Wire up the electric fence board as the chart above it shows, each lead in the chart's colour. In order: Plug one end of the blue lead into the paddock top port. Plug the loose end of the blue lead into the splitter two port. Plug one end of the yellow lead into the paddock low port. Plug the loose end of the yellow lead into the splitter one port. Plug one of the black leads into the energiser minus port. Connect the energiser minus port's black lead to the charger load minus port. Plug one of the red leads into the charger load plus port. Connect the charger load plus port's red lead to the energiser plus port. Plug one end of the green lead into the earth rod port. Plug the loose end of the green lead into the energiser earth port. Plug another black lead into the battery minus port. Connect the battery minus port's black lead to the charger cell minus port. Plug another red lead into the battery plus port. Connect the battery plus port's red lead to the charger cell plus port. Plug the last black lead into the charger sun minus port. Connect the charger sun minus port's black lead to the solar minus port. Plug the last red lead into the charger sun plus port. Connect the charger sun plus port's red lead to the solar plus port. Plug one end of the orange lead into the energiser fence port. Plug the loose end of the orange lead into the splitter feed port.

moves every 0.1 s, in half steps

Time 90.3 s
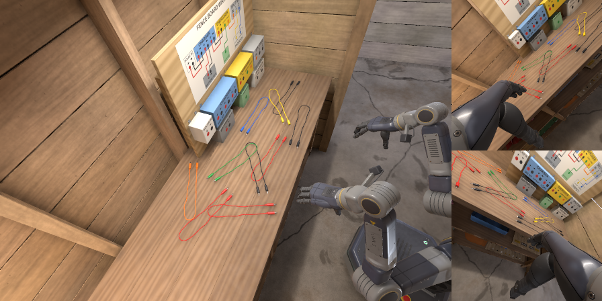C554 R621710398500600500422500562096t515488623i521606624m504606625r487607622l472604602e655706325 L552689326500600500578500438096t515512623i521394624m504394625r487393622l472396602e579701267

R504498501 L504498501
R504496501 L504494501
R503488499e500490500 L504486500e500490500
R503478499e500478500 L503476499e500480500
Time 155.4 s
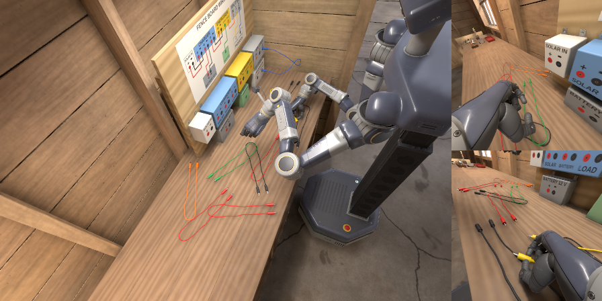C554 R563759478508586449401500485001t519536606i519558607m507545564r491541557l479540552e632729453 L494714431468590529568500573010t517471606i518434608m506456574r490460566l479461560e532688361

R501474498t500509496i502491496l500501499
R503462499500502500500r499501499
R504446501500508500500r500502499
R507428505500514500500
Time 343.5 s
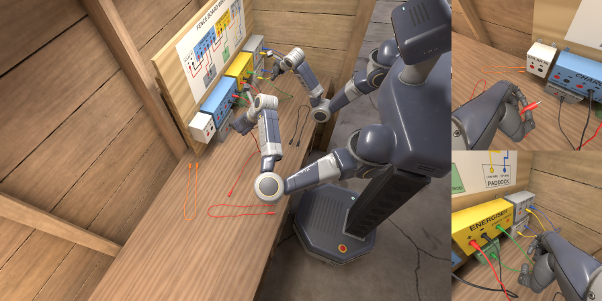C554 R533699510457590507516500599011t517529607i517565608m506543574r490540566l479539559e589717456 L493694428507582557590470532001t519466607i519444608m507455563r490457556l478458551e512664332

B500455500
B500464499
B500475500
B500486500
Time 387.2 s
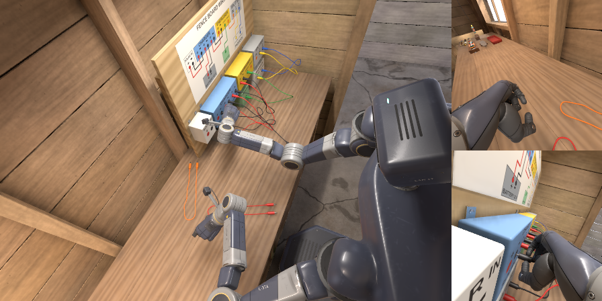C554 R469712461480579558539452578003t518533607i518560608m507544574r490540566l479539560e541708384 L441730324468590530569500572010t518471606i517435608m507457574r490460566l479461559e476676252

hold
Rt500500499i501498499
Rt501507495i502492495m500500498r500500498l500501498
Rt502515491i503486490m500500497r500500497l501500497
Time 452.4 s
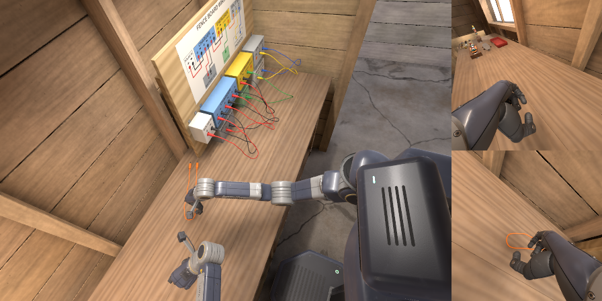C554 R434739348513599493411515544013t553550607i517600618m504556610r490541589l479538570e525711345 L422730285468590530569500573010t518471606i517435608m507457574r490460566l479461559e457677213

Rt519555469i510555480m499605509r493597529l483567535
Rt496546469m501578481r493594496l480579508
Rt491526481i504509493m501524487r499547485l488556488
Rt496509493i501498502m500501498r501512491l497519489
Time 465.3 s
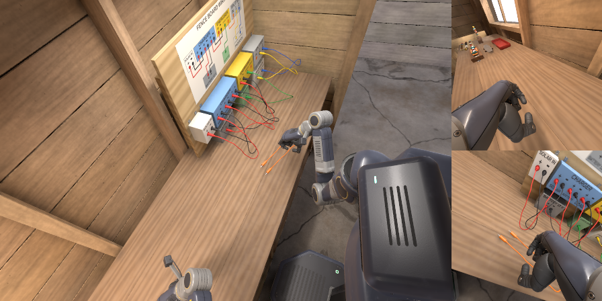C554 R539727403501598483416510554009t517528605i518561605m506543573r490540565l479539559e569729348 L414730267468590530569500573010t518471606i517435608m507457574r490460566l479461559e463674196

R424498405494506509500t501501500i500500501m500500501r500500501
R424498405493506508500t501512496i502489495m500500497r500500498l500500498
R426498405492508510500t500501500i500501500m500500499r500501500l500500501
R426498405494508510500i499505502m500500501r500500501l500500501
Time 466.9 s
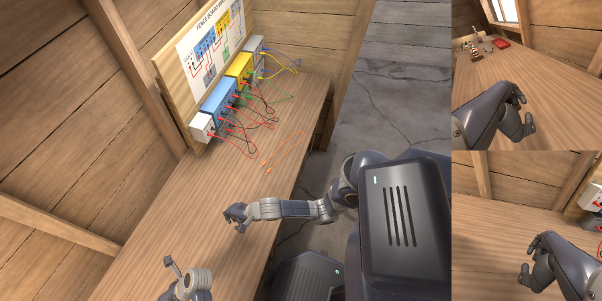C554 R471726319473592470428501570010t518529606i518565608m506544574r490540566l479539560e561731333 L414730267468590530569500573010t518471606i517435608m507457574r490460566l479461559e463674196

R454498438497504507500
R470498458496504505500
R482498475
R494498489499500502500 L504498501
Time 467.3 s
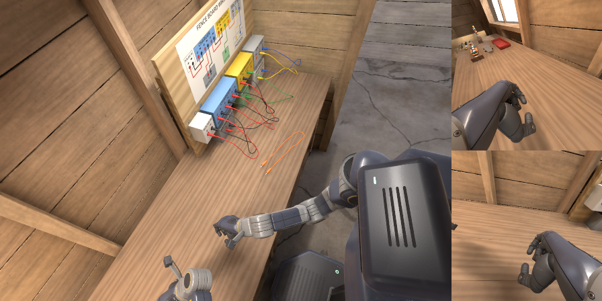C554 R463726308469590470430500572010t518529606i518565608m506544574r490540566l479539560e553729333 L414730267468590530569500573010t518471606i517435608m507457574r490460566l479461559e463674196

R501498498
hold
hold
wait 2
R503498503 L504498500
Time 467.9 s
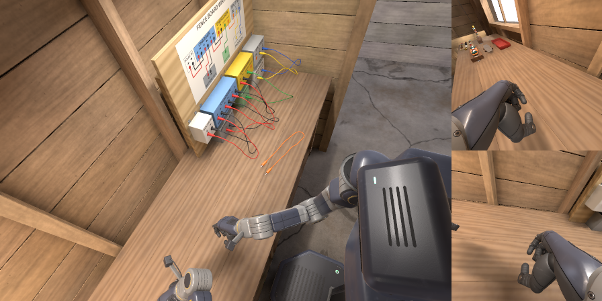C554 R463726308469590470430500572010t518529606i518565608m506544574r490540566l479539560e553729333 L414730267468590530569500573010t518471606i517435608m507457574r490460566l479461559e463674196

hold
hold
hold
B500498500
B500493500
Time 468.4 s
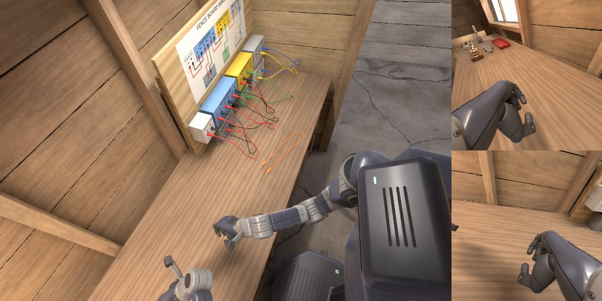C554 R463726309469590470430500572010t518529606i518565608m506544574r490540566l479539560e553729333 L414730267468590530569500573010t518471606i517435608m507457574r490460566l479461559e463674196

B500484500
B500475500
L506496507 B500466500
B500458500
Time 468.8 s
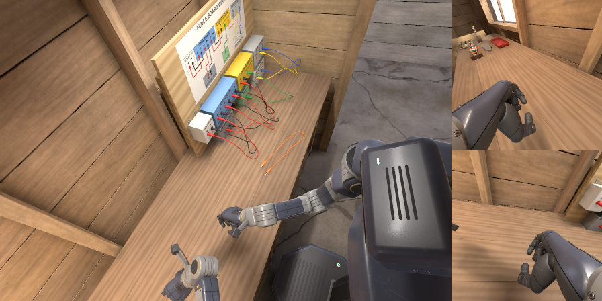C554 R468726319469590470430500572010t518529606i518565608m506544574r490540566l479539560e558729342 L419730278468590530569500573010t518471606i517435608m507457574r490460566l479461559e468674205

B499451500
B499446500
B500441500
B500436500
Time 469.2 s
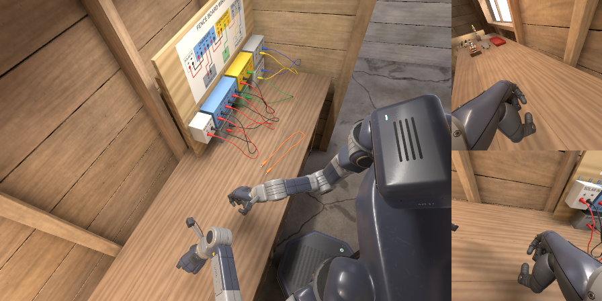C554 R479726341469590470430500572010t518529606i518565608m506544574r490540566l479539560e568729363 L430730300468590530569500573010t518471606i517435608m507457574r490460566l479461559e478674226

B500433499
B500431499
B500430500
B499431500
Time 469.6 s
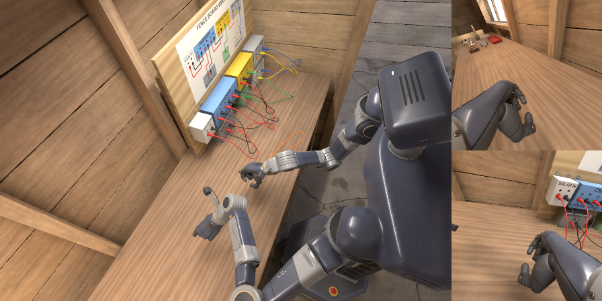C554 R492726369469590470430500572010t518529606i518565608m506544574r490540566l479539560e581729390 L443730328468590530569500573010t518471606i517435608m507457574r490460566l479461559e491674253

B499433500
B500435500
B500439500
B500444500
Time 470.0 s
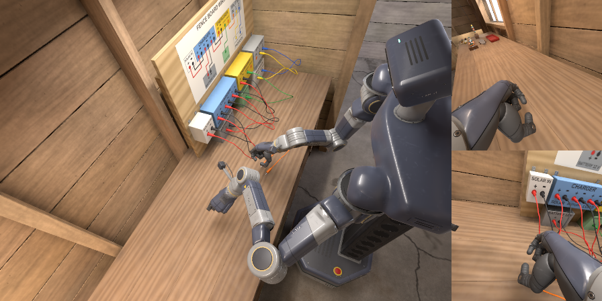C554 R505726394469590470430500572010t518529606i518565608m506544574r490540566l479539560e593729416 L456730353468590530569500573010t518471606i517435608m507457574r490460566l479461559e504674278

B500449500
B500456500
B500464500
B500472500
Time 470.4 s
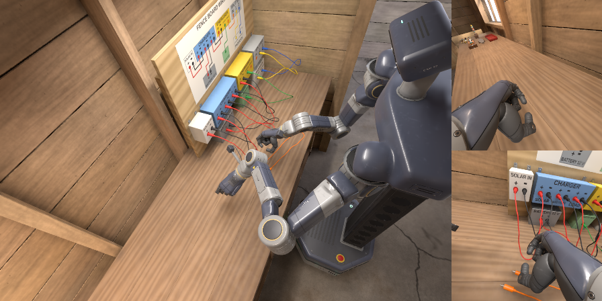C554 R513726411468590469430500572010t518529606i518565608m506544574r490540566l479539560e602729433 L464730369468590530569500573010t518471606i517435608m507457574r490460566l479461559e512674296

B500480500
B500489500
hold
hold
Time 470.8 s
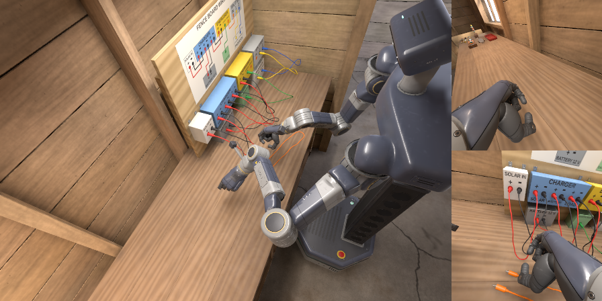C554 R515726414469590469430500572010t518529606i518565608m506544574r490540566l479539560e605729439 L466730373468590530569500573010t518471606i517435608m507457574r490460566l479461559e515674301

hold
hold
hold
hold
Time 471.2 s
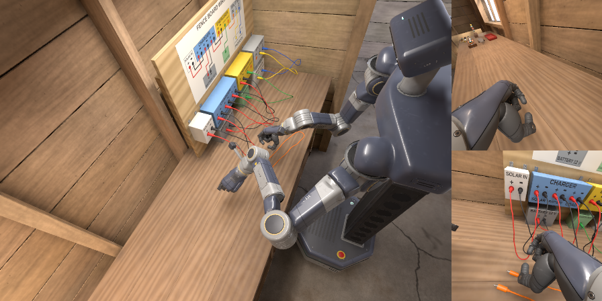C554 R514726414469590470430500572010t518529606i518565608m506544574r490540566l479539560e604729438 L465730372468590530569500573010t518471606i517435608m507457574r490460566l479461559e515674301

hold
hold
hold
R503520499
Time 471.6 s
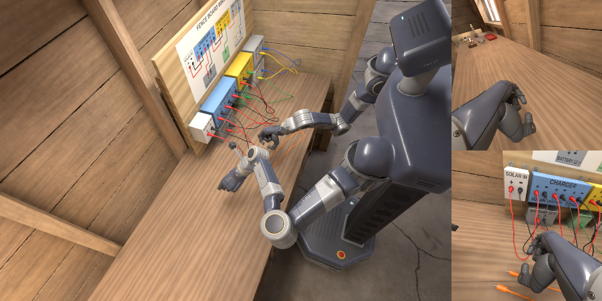C554 R514726414468590470430500572010t518529606i518565608m506544574r490540566l479539560e604729438 L465730372468590530569500573010t518471606i517435608m507457574r490460566l479461559e515674301

R502542501
R504546501
R504536501
R502520501
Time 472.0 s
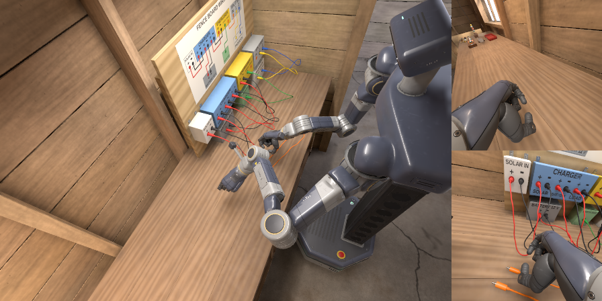C554 R514735414469590470430500572010t518529606i518565608m506544574r490540566l479539560e611731437 L465730372468590530569500573010t518471606i517435608m507457574r490460566l479461559e515674301

R502508501
hold
hold
hold
R501506498
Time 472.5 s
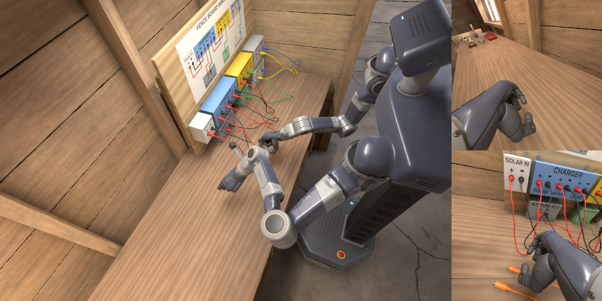C554 R514736414469590470430500572010t518529606i518565608m506544574r490540566l479539560e611731437 L465730372468590530569500573010t518471606i517435608m507457574r490460566l479461559e515674301

R499518497
R496538494
R495554491
R493562491499498502500
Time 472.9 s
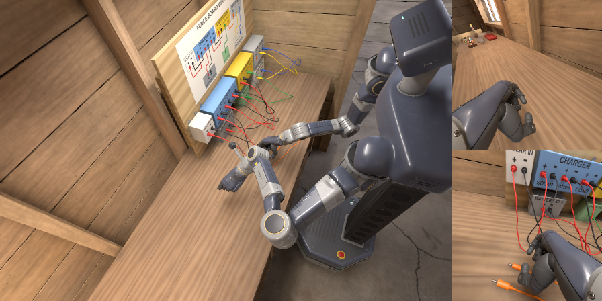C554 R513745412469590470430500571010t518529606i518565608m506544574r490540566l479539560e614731436 L465730372468590530569500573010t518471606i517435608m507457574r490460566l479461559e515674301

R493560491
R494544493500498500500
R498528495
R500520500
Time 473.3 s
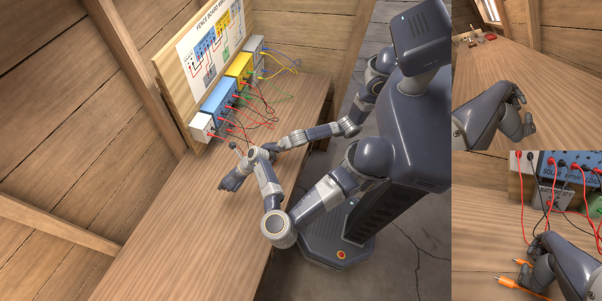C554 R511754410469590469429500570010t518529606i518565608m506544574r490540566l479539560e617732436 L465730372468590530569500573010t518471606i517435608m507457574r490460566l479461559e515674301

R502518501
R500514504
R500510506
R498508506
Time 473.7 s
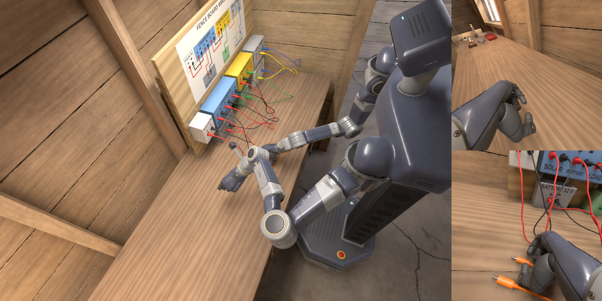C554 R511758411469590469429500571010t518529606i518565608m506544574r490540566l479539560e618732435 L465730372468590530569500573010t518471606i517435608m507457574r490460566l479461559e515674301

R499510504
R499508504
R500506504
R501502503
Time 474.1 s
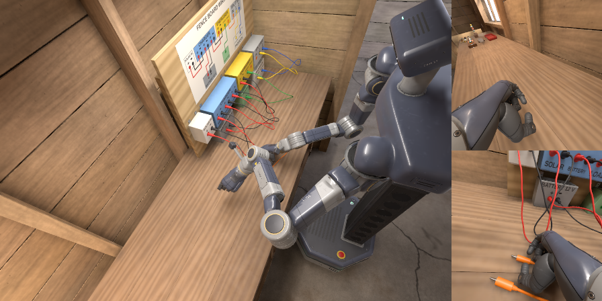C554 R510759412469590469429500571010t518529606i518565608m506544574r490540566l479539560e618732435 L465730372468590530569500573010t518471606i517435608m507457574r490460566l479461559e515674301

hold
hold
Rt500505500i501495500
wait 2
Ri500495500
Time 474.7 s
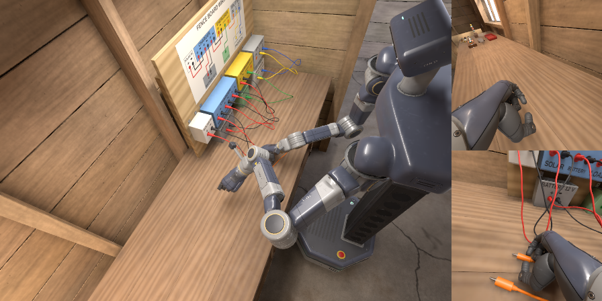C554 R510759412469590469429500571004t518533606i518561608m506544574r490540566l479539560e618732435 L465730372468590530569500573010t518471606i517435608m507457574r490460566l479461559e515674301

Ri500495500
Ri500497500
Rt500501498i500497498m500500499r500500499l500500499
Rt501506496i502494496m500500497r500500497l500500497
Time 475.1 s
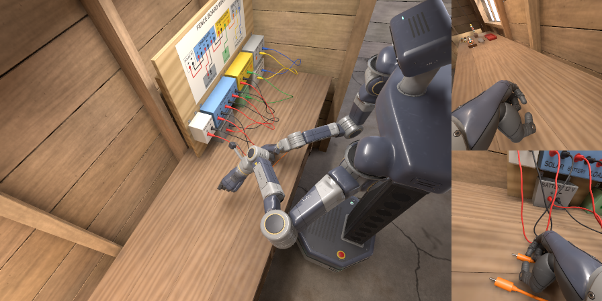C554 R510759412469590469429500571002t518533606i518558608m506544574r490540566l479539560e618732435 L465730372468590530569500573010t518471606i517435608m507457574r490460566l479461559e515674301

Rt501508495i502492495l501500497
Rt501504498i501496498m500500497r500500497
Rt500504499i500496499m500500497r500500497l501501498
Rm500500497l501500498
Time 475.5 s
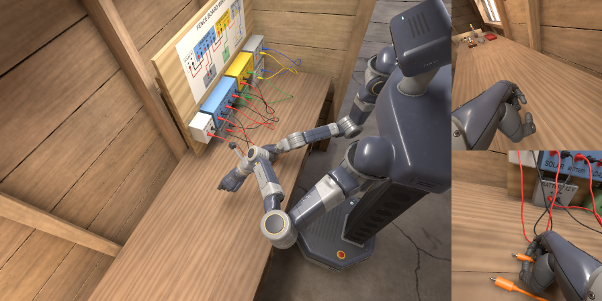C554 R510759412469590469429500571001t518534605i519557607m506544570r490540562l479540556e618732435 L465730372468590530569500573010t518471606i517435608m507457574r490460566l479461559e515674301

Rm500500497r500500497l500500498
Rm500500497r500500497l500500498
hold
R502494501m500500497r500501497l500501498
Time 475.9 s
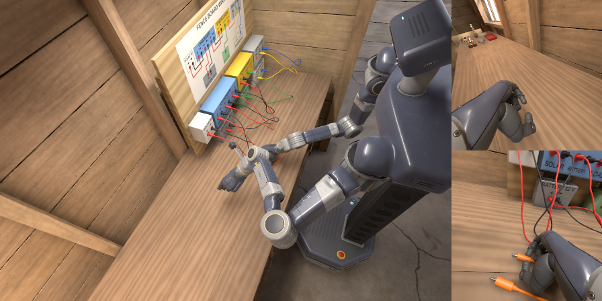C554 R510759412469590469429500571001t518534606i519557608m506544567r490540559l479540554e618732435 L465730372468590530569500573010t518471606i517435608m507457574r490460566l479461559e515674301

R502488501
R502478501
R502468501m500501498r499501499l500501498
R503452499
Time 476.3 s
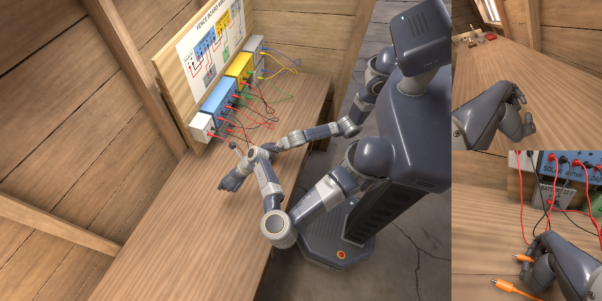C554 R510755412469590469429500571001t518534606i519557608m506544564r490541557l479541552e616732436 L465730372468590530569500573010t518471606i517435608m507457574r490460566l479461559e515674301

R504434500
R503412503r500502499
R503390510498502499500
R507380525498504499500t501505498i501495497
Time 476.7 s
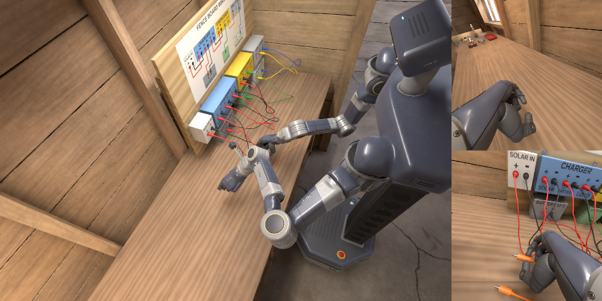C554 R510737412469590469430500571002t518534606i519557608m506545563r490543556l478542551e608730437 L465730372468590530569500573010t518471606i517435608m507457574r490460566l479461559e515674301

R515386549498508499500t501506497i501494496
R521402575497512497500t501507497i501493496e450480527
R526420595497516497500t501508496i501492496e461480532
R529432609497518497500t501510496i502491496
